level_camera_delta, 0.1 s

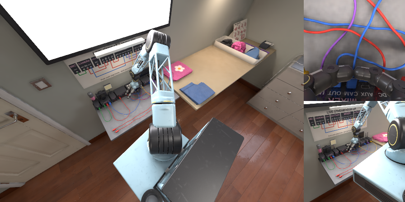R -176 963 826, -7 100 1, -77 -5 -63, 0, tips 0 -14 158, 30 125 156, 0 8 160, -30 119 162. Base. Camera 995, 0 81 58, 100 0 0

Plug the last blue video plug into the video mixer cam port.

R500500499500500500501t500501499i500500500m500501499r500504497 B500500500
